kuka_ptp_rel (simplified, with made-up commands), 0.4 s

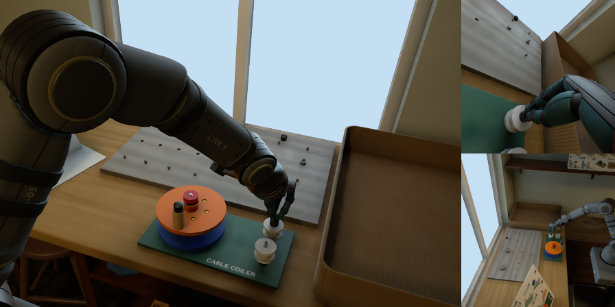R joints 31 27 2 108 16 7 -20, 502 -227 86, 1 0 -100, 90 -43 1, 0, tips 13 34 105, 20 41 105, 5 45 104. Torso joints 574. Base. Camera -70 -318 613, 78 26 -56, 34 -94 4

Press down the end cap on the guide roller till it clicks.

PTP_REL {A1 -1.70, A2 -2.78, A3 -1.95, A4 -0.33, A5 -0.49, A6 3.12, A7 1.16}
SET_thumb({thumb_x 0.0, thumb_y 1.5, thumb_z -0.8})
